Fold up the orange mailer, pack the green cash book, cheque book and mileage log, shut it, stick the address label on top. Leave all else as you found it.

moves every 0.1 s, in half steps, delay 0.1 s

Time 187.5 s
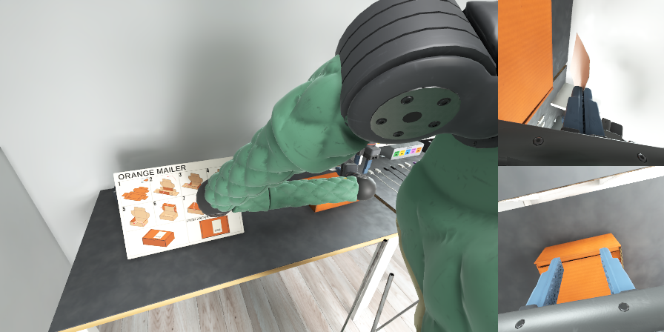C531 R629641478500600501533501406048e730547411 L599634465498525597499403525000e478608383

Le516506504
L499498497
hold
L501498498
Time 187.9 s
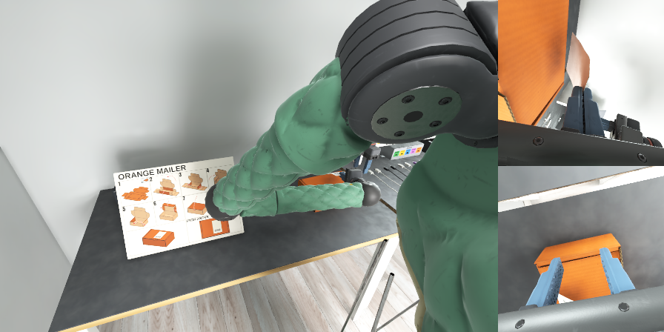C531 R629641478500600501533501406048e730546411 L603639464498525597499403525000e482611383

hold
L501498498
L500500500
hold
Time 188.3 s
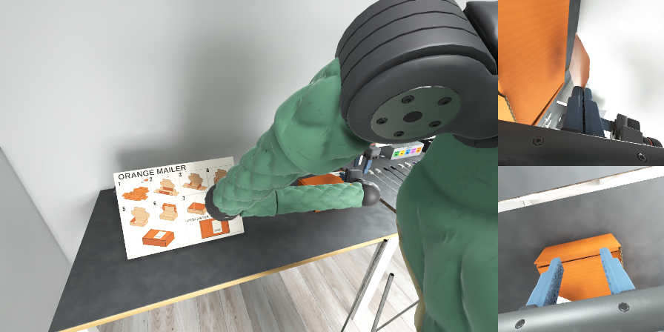C531 R629641478500600501533501406048e730547411 L603639464498526597499403526000e482611383

hold
hold
L500514496499498502500
L500530496
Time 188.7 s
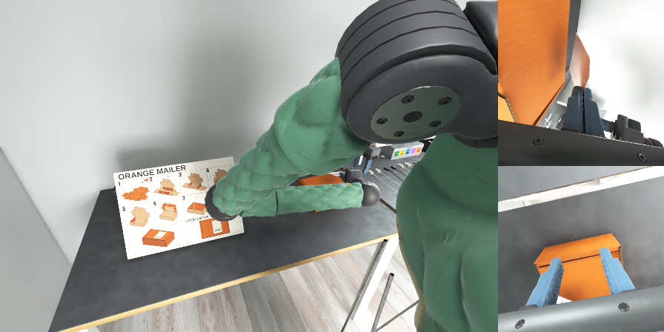C531 R629641478500600501533501406048e730547411 L602639465498526597499403526000e482611383

L503536493
L504530489
L503528486e511508498
L502528488e511506500
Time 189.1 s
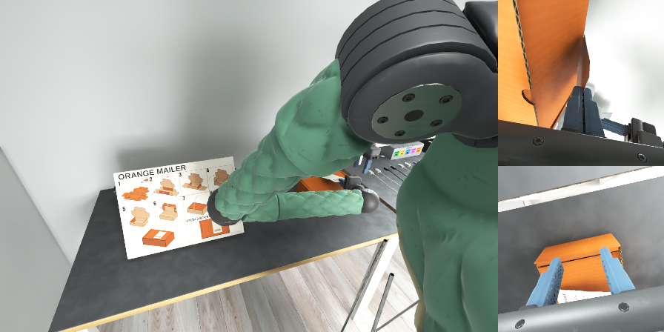C531 R629641478500600501533501406048e730547411 L603646464497526597500403526000e483614381

L504526491e511506500
L503522493500500500514
L502508494
R494498498 L501494496
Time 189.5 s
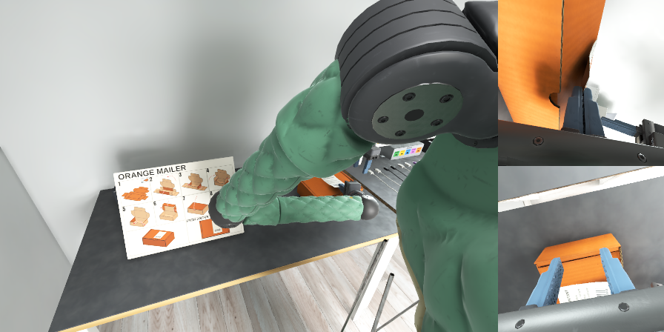C531 R629641478500600501533501406048e730547411 L603653462497526597500403526001e485615380

R462506494 L501490498
R426514494 L499494497
R407516493502500501500 L499494497
R404514494e420522532 L498494493
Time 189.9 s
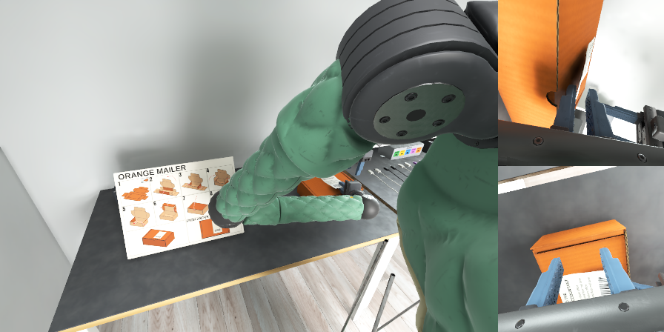C531 R619644477500600501533501406048e724549414 L603652462497526597500403526014e484615380

R405518492502500501500 L502486467
R414520491 L498478437500500500516
R447532493502500501500 L478474428e472494477
R476540495 L452470433e449482477
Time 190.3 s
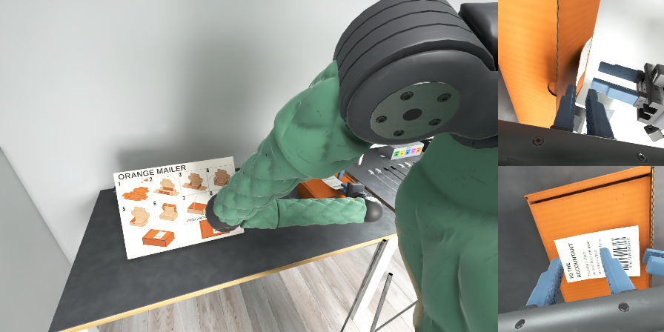C531 R600649476500600502533502406048e709554420 L602649453497526596500404526014e483616377

R497536497502500501500 L432468443e433470475
R503526499 L420468445e421462471
R502514501 L411466446e415454466
R503508499 L416468450e421454466
